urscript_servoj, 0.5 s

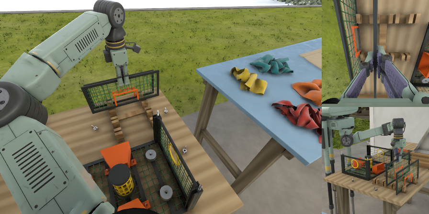R joints -31 105 77 81 79 103 38, 786 -109 186, 4 0 -100, -100 1 -4, 5. Torso joints 617. Base. Head -24 44. Camera 231 -34 550, 66 -29 -69, -41 -91 0
servoj([-0.5435, 1.8320, 1.3525, 1.4142, 1.3723, 1.7903, 0.6616])
rq_move(243)
set_torso([0.617])
set_base([0.000, 0.000, 0.0000])
set_head([-0.4197, 0.7658])

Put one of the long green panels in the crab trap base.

servoj([-0.7900, 1.9379, 1.1336, 1.6621, 1.1562, 1.9204, 0.5517])
rq_move(255)
set_base([0.000, 0.000, 0.0001])
set_head([-0.4215, 0.7657])
